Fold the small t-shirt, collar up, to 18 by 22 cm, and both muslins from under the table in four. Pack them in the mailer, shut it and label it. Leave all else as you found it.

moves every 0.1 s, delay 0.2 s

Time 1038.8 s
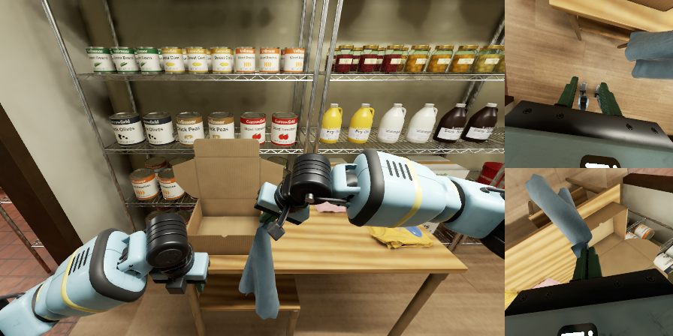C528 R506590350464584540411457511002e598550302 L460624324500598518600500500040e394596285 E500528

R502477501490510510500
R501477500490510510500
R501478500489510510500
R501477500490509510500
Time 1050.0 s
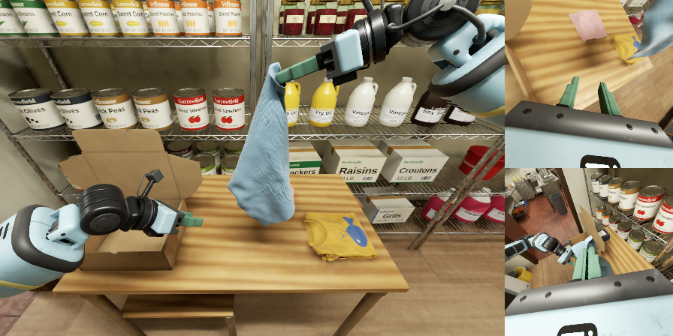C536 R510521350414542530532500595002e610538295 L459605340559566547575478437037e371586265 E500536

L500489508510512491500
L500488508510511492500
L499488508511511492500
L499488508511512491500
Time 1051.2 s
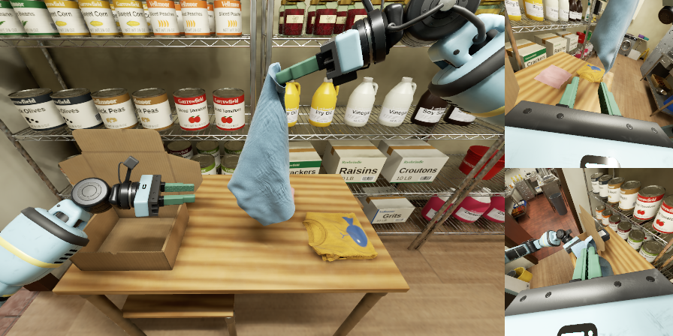C536 R510521350414542530532500595002e610538295 L458590349595518526527498404037e378597265 E500536

hold
hold
hold
R500500500500498500500 L501500498500502500500
R500500499500495500500 L503499497500503500500
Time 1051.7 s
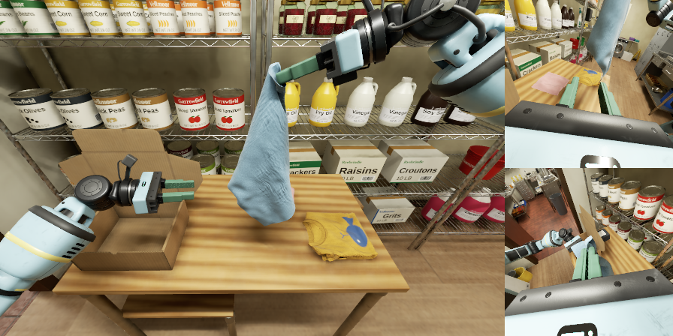C536 R510521350414542530532500595002e610538295 L458589350596515523524500403037e380598267 E500536

R499500498500492500500 L506497496500505500500
R499500498500490500500 L507497494500507500500
R499500498500489500500 L507497493500508500500
R499500498500488500500 L508497494500508500500
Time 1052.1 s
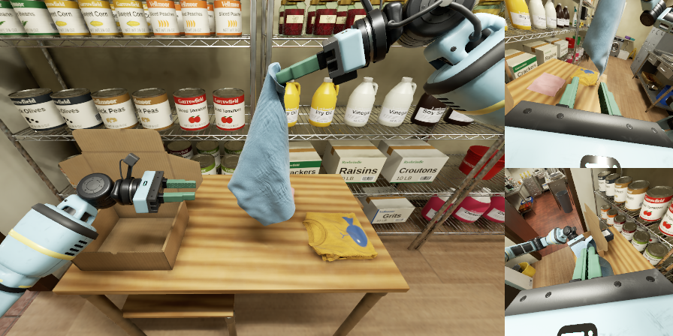C536 R510521350412542520522500597002e608540297 L460588348598515516516500401037e381598269 E500536

R499500497500488500500 L508497493500508500500e505497509
R500500498500489500500 L507497493500508499500e504497508
R500500498500489500500 L507497493500508499500
R499500498500489500500 L508498494500508500500
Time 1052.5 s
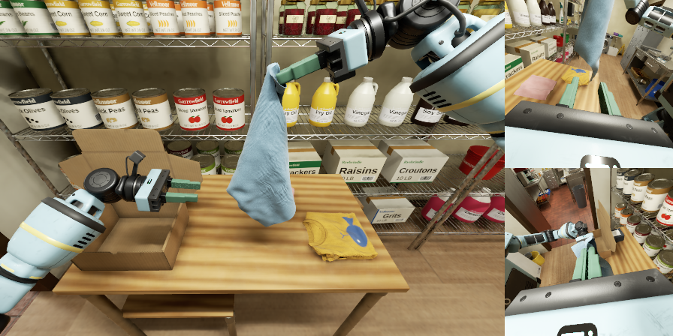C536 R510521349410542505505499600002e603541300 L463587345599514505505500400037e384597272 E500536

R499500497500489500500 L508497494500507500500
R500500497500489500500 L507497493500507499500
R500500497500489500500 L507497493500508499500
R500500498500489500500 L507497494500508500500
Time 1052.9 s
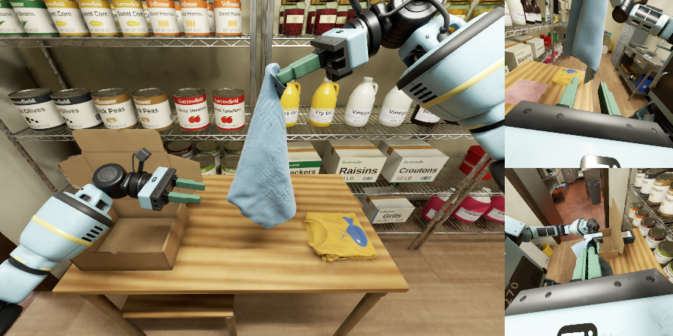C536 R510521348410542490489499599002e598542302 L467586342599513494494500400037e387597276 E500536

R500500498500489500500 L507497493500508500500
R501500498500488500500 L507497493500508500500
R500500497500488500500 L507497493500508500500
R500500497500489500500 L507497494500508499500
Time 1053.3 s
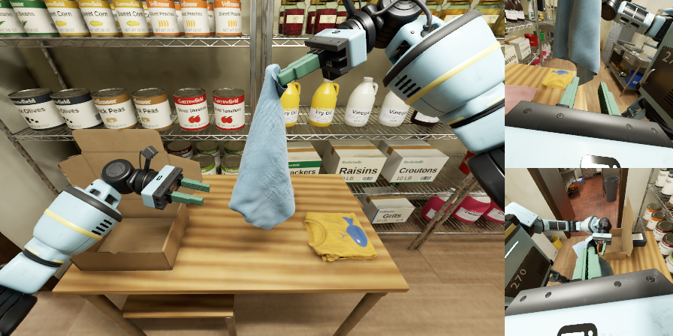C536 R510521347413542475472499596002e591540305 L470585339597513482482500402037e390597280 E500536

R500500498500489500500 L507497494500507499500
R501500498500489500500 L507497494500507500500
R500500498500491500500 L505497495500506500500
R500500499500494499500 L503498496500504500500
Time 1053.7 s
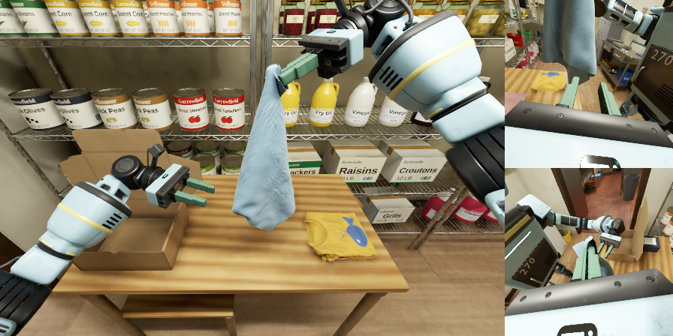C536 R510521346418542461457500590002e583538307 L473583337595512471471500404037e394596283 E500536

R500500499 L502499497500502500500
R501500499500499500500 L501500499500501500500
hold
hold
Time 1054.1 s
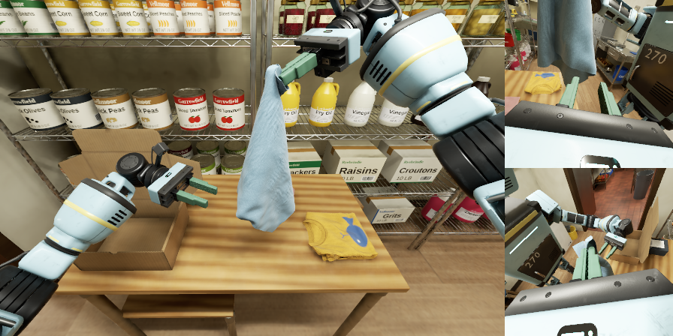C536 R510521345421542456451500587002e580536308 L474583336594512467467500406037e395596284 E500536

hold
R499500500
hold
hold
hold
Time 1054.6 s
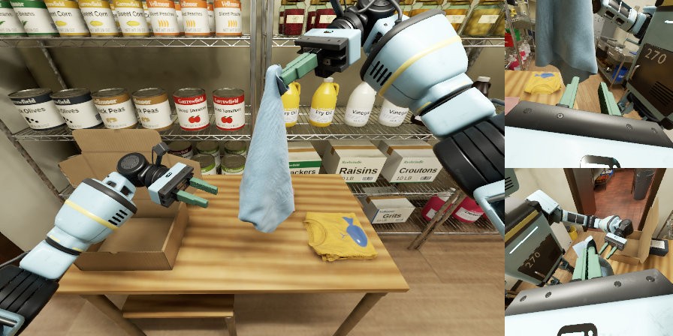C536 R510521345421542456451500587002e580537308 L474583336594512467467500406037e395596284 E500536

hold
hold
hold
hold
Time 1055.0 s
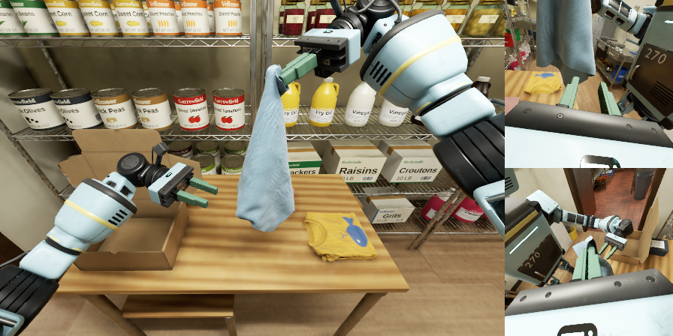C536 R510521345421542456451500587002e580537308 L474583336594512467467500406037e395596284 E500536

hold
hold
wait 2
R500500497500499500500 L501499498500502500500
R500500493500497500500 L503499495500503501500
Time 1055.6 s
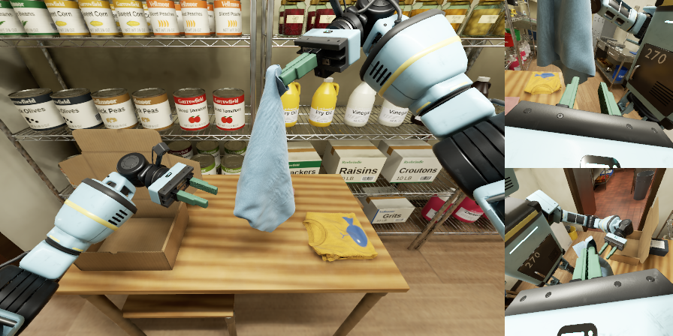C536 R510521345421542456451500587002e580537308 L474583336594512467467500406037e395596284 E500536

R501500488500495500500 L504499492501505501500
R500500484500494500500 L505498490501507502500
R500500483500493500500 L505498490501507502500
R500500483500493500500 L506498490501507502500
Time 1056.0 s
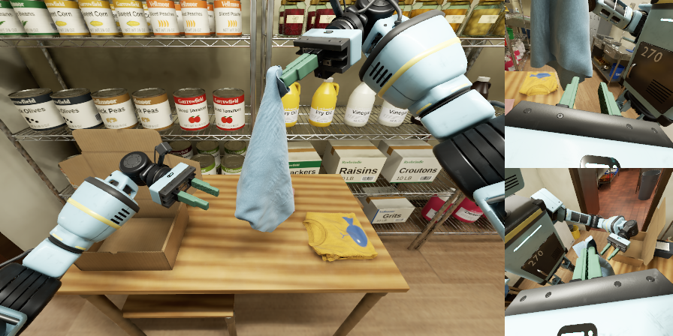C536 R510521341423542451446500584002e581538308 L475582333591514461460500408037e397595286 E500536

R500500483500493500500 L506499489501508502500
R500500483500493500500 L505498489502508502500
R501500483500493500500 L505498490501507501500
R501500483500494500500 L505498490501507501500e503495505
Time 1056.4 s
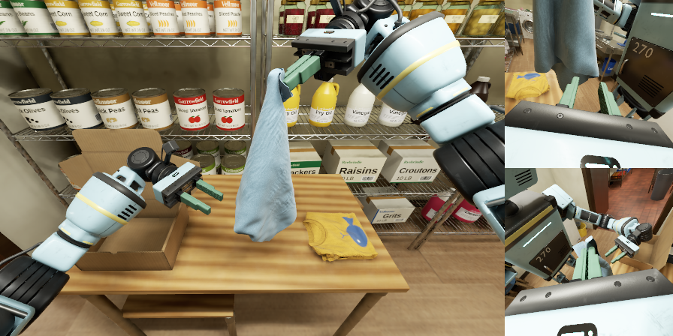C536 R510521333429542444438499578002e581540308 L478582328586518451450501413037e399594288 E500536

R500500483500494500500 L505498490501507502500
R500499483500493500500 L505498489502507502500
R500500483499493500500 L506498489501508502500
R500500483499493500500 L505498490501508502500
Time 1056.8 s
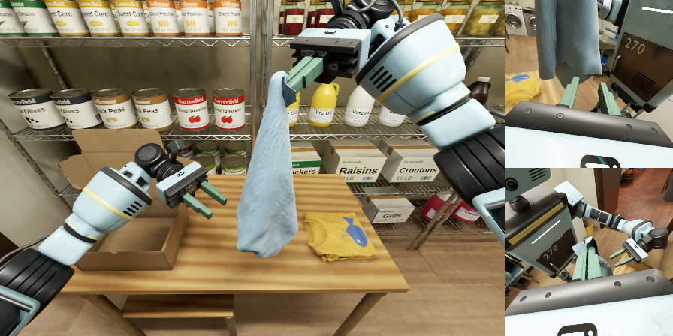C536 R511521326434543438431499572002e582541308 L480581324580520443442501419037e401592291 E500536

R500500483500493500500 L505498490501507502500
R500500483500494500500 L505498489501507502500
R500500483500494500500e503500499 L505498489501507502500
R501500484500494500500 L505498490501507501500
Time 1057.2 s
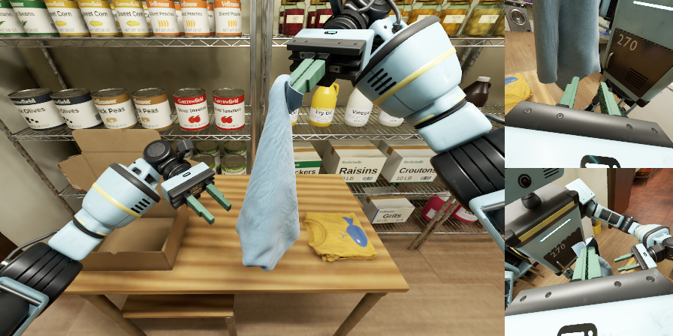C536 R510521318441542431424500565002e582543308 L482580319572524435433500426037e404591293 E500536

R501499487500494500500 L504498492501506501500
R501500491500496500500 L503499495501504501500
L501500498
L500500499500501500500
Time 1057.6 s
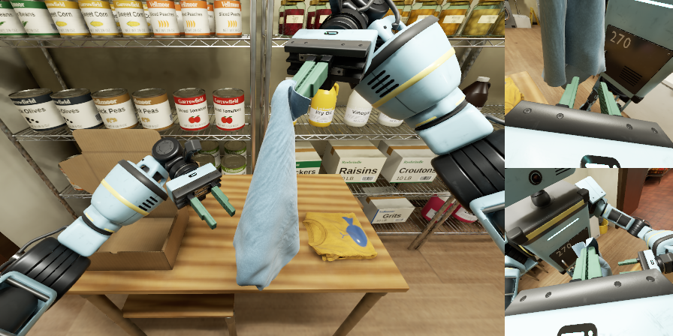C536 R511521313446542427419500559002e583543308 L484579316566526429427500432037e407590295 E500536

R500500500
hold
hold
hold
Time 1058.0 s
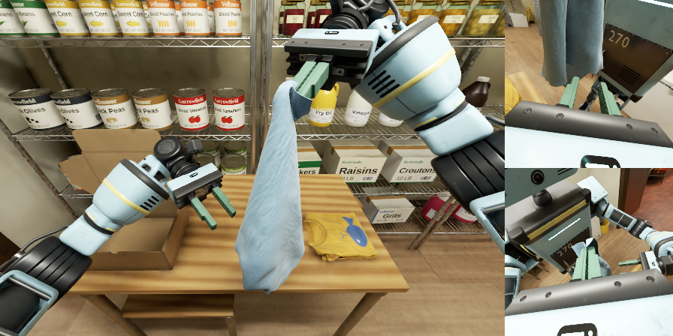C536 R511521313447542427419500559002e583543308 L484579316565526429426500432037e407590295 E500536

hold
hold
hold
hold
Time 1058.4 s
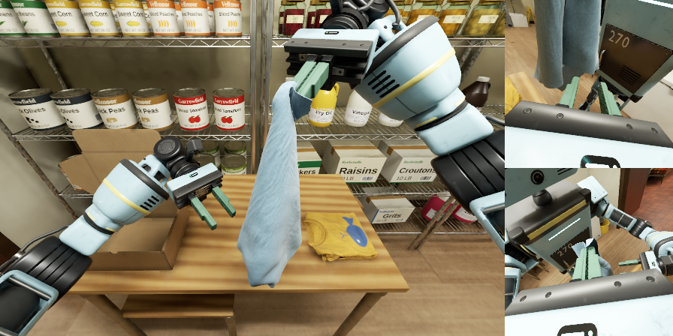C536 R511521313447542427419500559002e583543308 L484579316565526429426500432037e407590295 E500536

hold
hold
hold
hold
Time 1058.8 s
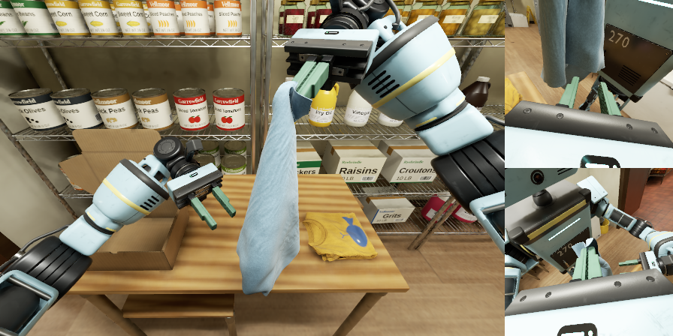C536 R511521313447542427419500559002e583543308 L484579316565526429426500432037e407590295 E500536

hold
hold
hold
hold
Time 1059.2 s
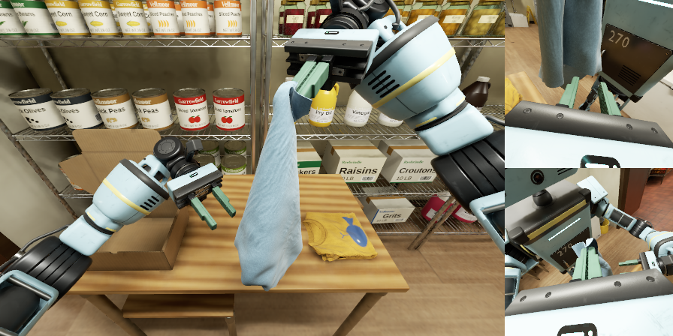C536 R511521313447542427419500559002e583543308 L484579316565526429426500432037e407590295 E500536

hold
hold
hold
hold
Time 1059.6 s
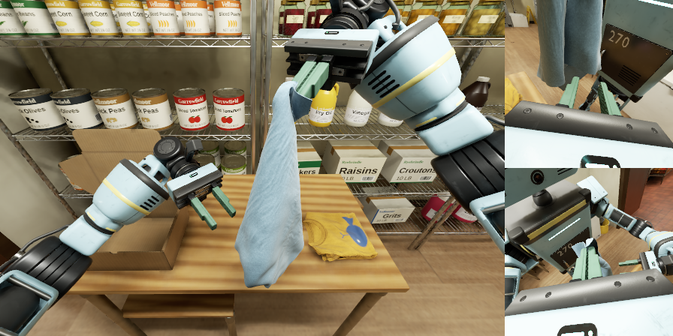C536 R511521313447542427419500559002e583543308 L484579316565526429426500432037e407590295 E500536

hold
hold
hold
hold
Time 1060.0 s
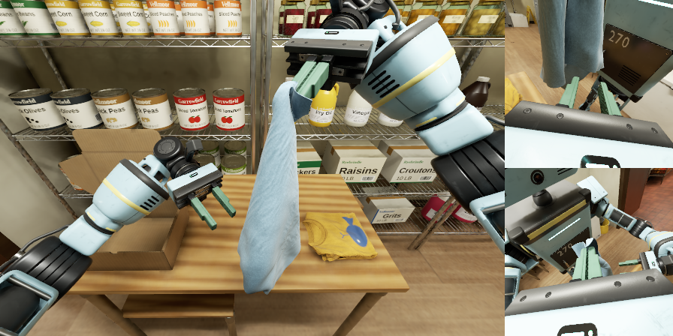C536 R511521313447542427419500559002e583543308 L484579316565526429426500432037e407590295 E500536

hold
hold
hold
hold
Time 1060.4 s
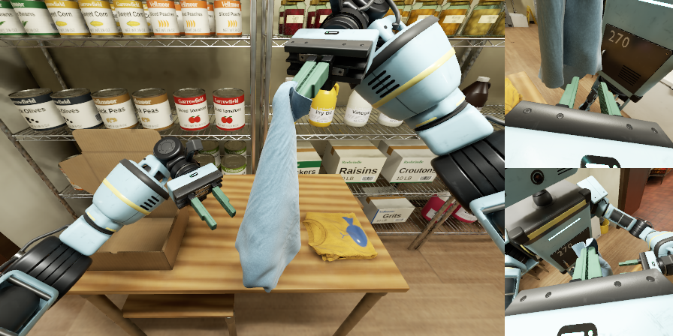C536 R511521313447542427419500559002e583543308 L484579316565526429426500432037e407590295 E500536

hold
hold
hold
hold
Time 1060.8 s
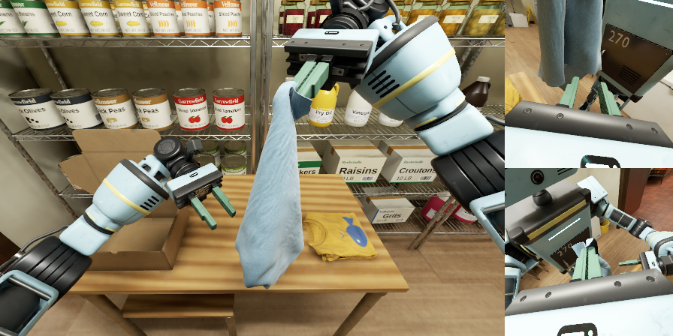C536 R511521313447542427419500559002e583543308 L484579316565526429426500432037e407590295 E500536

hold
hold
hold
hold
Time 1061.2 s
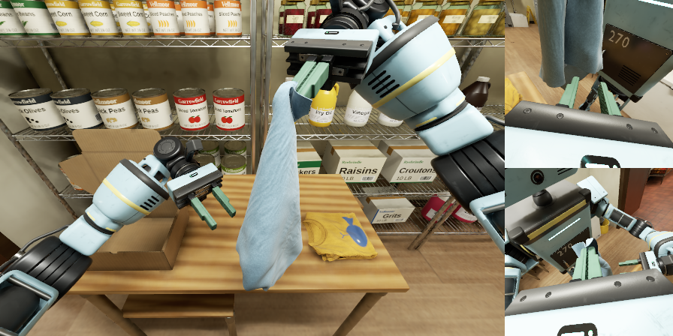C536 R511521313447542427419500559002e583543308 L484579316565526429426500432037e407590295 E500536

hold
hold
hold
hold
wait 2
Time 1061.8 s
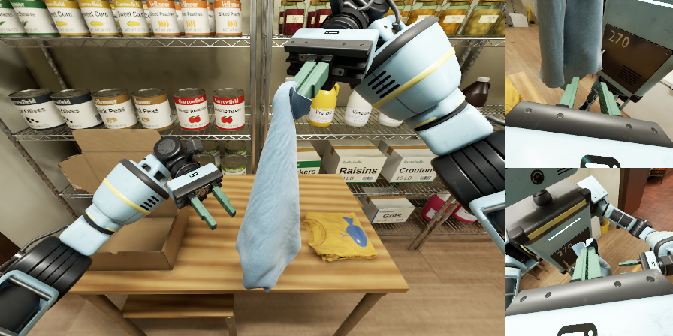C536 R511521313447542427419500559002e583543308 L484579316565526429426500432037e407590295 E500536

hold
hold
L501499497500499500500
L502498493499498499507
L503497488498496498500
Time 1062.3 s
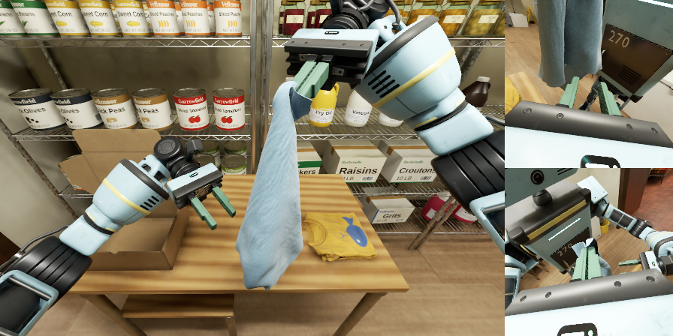C536 R511521313447542427419500559002e583543308 L484579316565526429426500432037e407590295 E500536

L505497485498495498506
L506497485498495498500
L507497486498495497505
L507497487497495497500
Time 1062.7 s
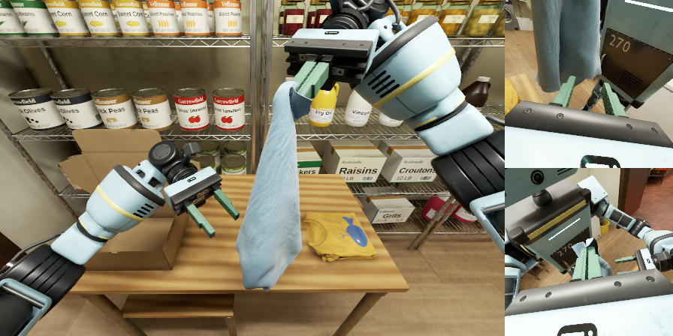C536 R511521313447542427419500559002e583543308 L486578310570523432431500428050e403594290 E500536

L508498487497495498500
L509499487
L509500488500498499500e497503496
L510500488500499499500
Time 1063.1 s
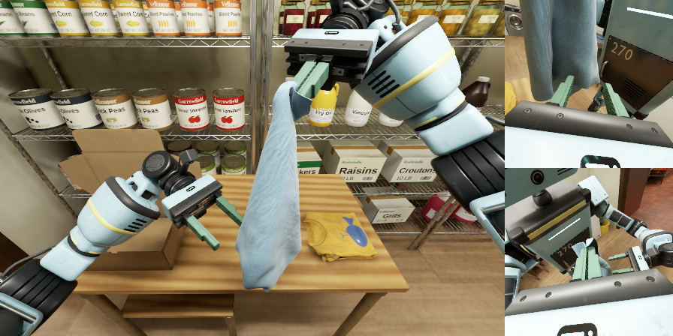C536 R511521313447542427419500559002e583543308 L489577305575518437436499423055e401598286 E500536

L510501488
L512502489
L513502489
L513503489
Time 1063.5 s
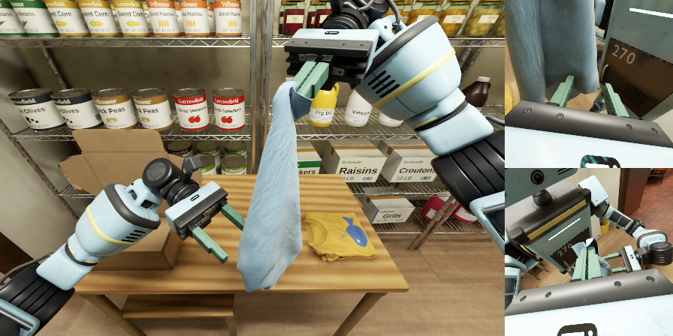C536 R511521313447542427419500559002e583543308 L494577300576517438437500423055e401599285 E500536

L513503490
L511503493
L508502495
L504501497
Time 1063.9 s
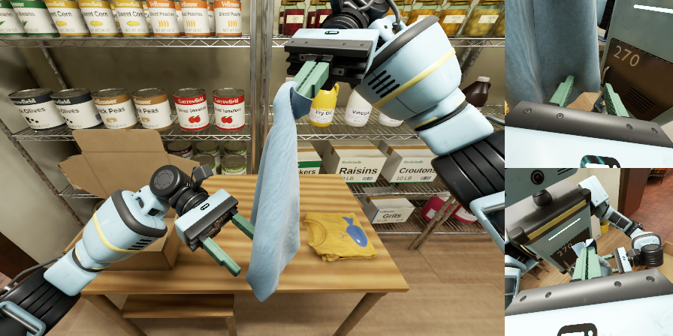C536 R511521313447542427419500559002e583543308 L499579295576517438437500423055e404601285 E500536

hold
hold
hold
hold
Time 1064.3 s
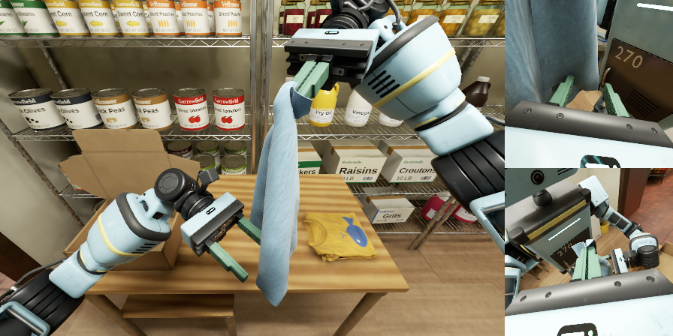C536 R511521313447542427419500559002e583543308 L501579294576517438437500423055e404602285 E500536

hold
hold
hold
hold
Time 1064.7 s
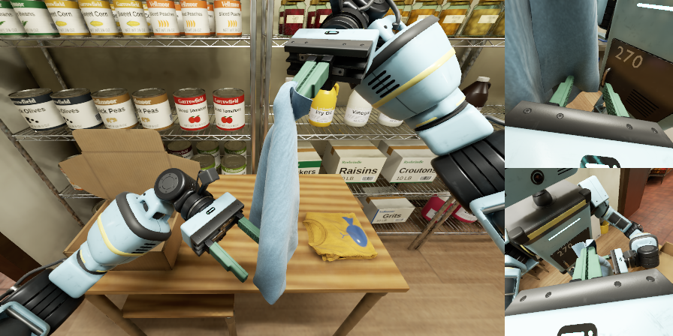C536 R511521313447542427419500559002e583543308 L501579294576517438437500423055e404602285 E500536

hold
hold
hold
hold
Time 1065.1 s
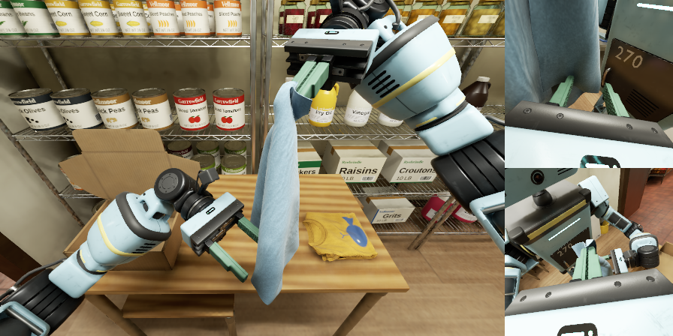C536 R511521313447542427419500559002e583543308 L501579294576517438437500423055e404602285 E500536

hold
hold
hold
hold
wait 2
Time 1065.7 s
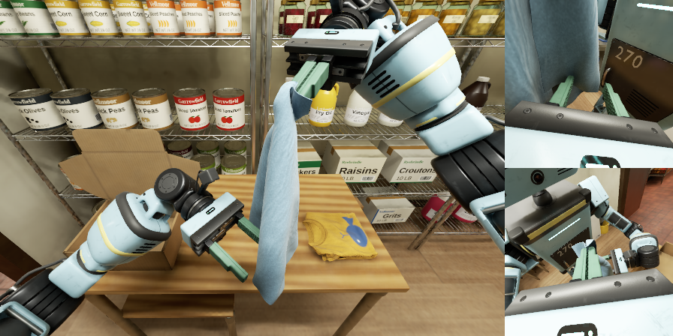C536 R511521313447542427419500559002e583543308 L501579294576517438437500423055e404602285 E500536

R500500501500501500500 L495500504500499500500
R500500502500503500500 L489499508500498500500
R501500503500505500500 L481498513500497500500
R502500504500506500500 L476497516500496500500
R502500505500507500500 L474498517500495500500e480493494
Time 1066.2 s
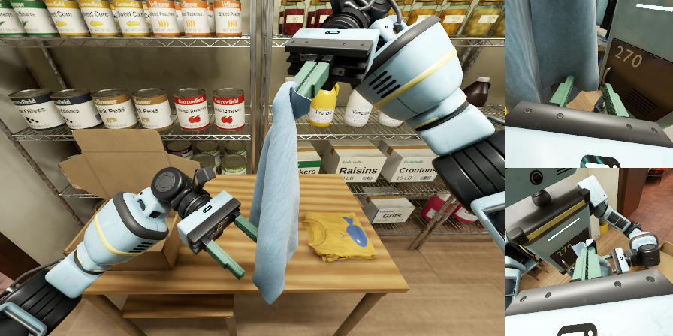C536 R511521313444543429421500561002e584544308 L498579297577518439438500421055e401601284 E500536

R501500505500507500500 L474498517500495500500
R501500506500507500500 L476498517500495500500
R501500506500507500500 L478498516500495500500
R502500506500507500500 L481499516500496500500
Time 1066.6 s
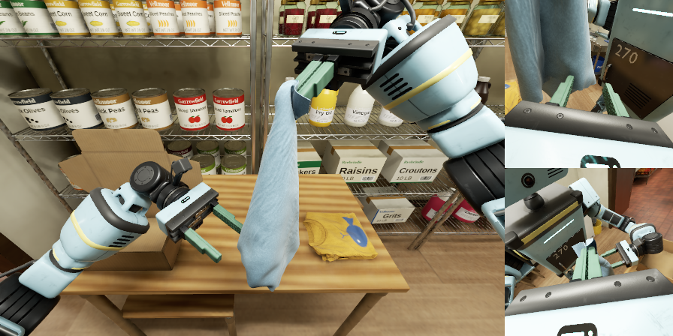C536 R512521315438543434428500569002e588544306 L486578304582518445444500417055e393598281 E500536

R502500506500508500500 L483498516500496500500
R502500507500508500500 L487499515500495500500
R501500507499507500500 L491499514500495500500
R500500507500508500500 L494500514500494500500
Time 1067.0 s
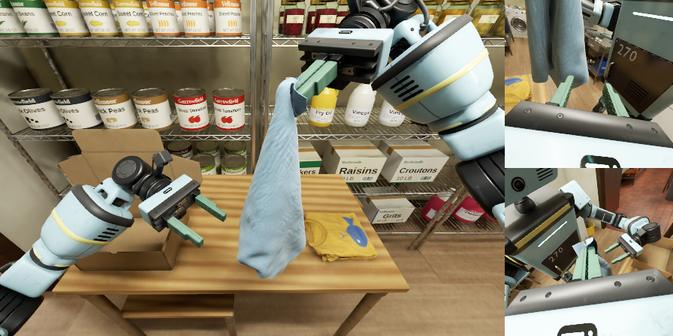C536 R512521318431543442436500577002e592545305 L478577310585518451450500413055e390596279 E500536

R501500508500510500500 L497500515500494500500
R501500509500511501500 L499501514500493500500
R501500509500511501500 L500500514500492500500
R501499509500511500500 L499501514500492500500
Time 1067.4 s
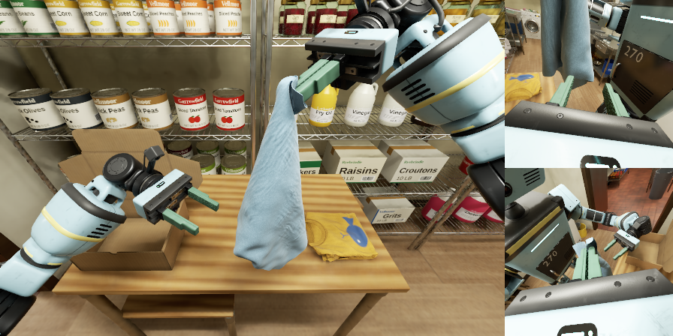C536 R513521321424542451446500584002e597545303 L476577316589517458457500410055e389596279 E500536

R501499509500512500500 L499501514500492500500e495497498
R500500510500512500500 L500501514500492500500
R501500510500512500500 L500501513500492500500
R501500510500511500500 L500501513500492500500
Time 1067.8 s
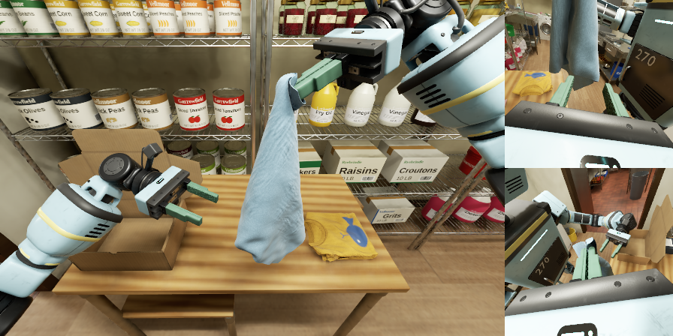C536 R513521325416542465461500592002e602545301 L476577322593517469469500405055e387595278 E500536

R502500511500512500500 L500502513500492500500
R501500511500512500500 L500502514500493500500
R502499512500512500500 L500502514500492500500
R501500512500511500500 L501502513500492500500
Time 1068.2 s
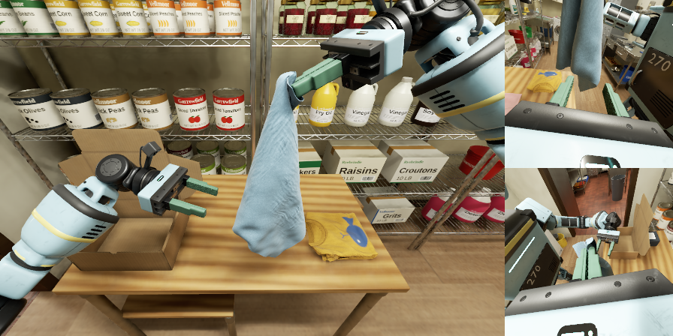C536 R513521330412542480478500598002e606545298 L476578328596517480480500402055e386596277 E500536

R502500512500511500500 L500503513500492500500
R502500512500511500500 L500503514500492500500
R502500512500512500500 L500502513500492500500
R502500512500512500500 L501503513500492500500
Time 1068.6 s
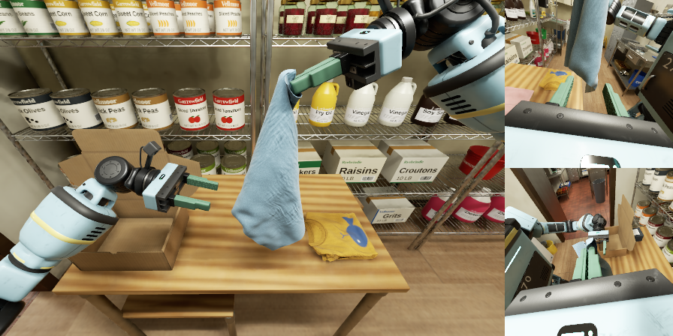C536 R514521335410542495494500600002e609544296 L476579334598517491491500400055e386596276 E500536

R502500513500512500500e508494493 L501503513500492500500
R502500513500512500500e507493493 L501504513500493500500
R502499513500511500500e506494494 L501504513500493500500
R502500514500511500500 L501505513500492500500
